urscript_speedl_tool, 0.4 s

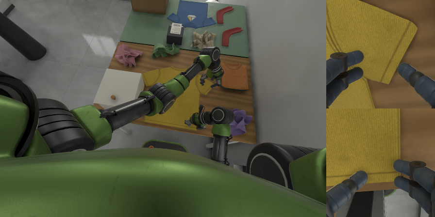R 180 740 176, 0 100 0, 99 0 -16, 32, tips 0 -25 146, 12 24 147, -12 24 147. L 291 721 445, -1 100 1, 90 1 -43, 42, tips 0 30 145, 12 -29 147, -12 -29 147. Base. Camera 771, 0 93 36, 100 0 0

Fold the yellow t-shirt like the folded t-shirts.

speedl(in_tool([0.002, 0.000, 0.016, 0.00, 0.00, 0.00]), a=5) # right
rq_move(191) # right
set_thumb([0.000, 0.000, 0.000]) # right
set_index([0.000, 0.000, 0.000]) # right
set_middle([0.000, 0.000, 0.000]) # right
speedl(in_tool([0.003, 0.004, 0.054, -0.02, -0.01, 0.23]), a=5) # left
rq_move(170) # left
set_thumb([0.000, 0.000, 0.000]) # left
set_index([0.000, 0.000, 0.000]) # left
set_middle([0.000, 0.000, 0.000]) # left
set_base([0.000, 0.000, 0.000])
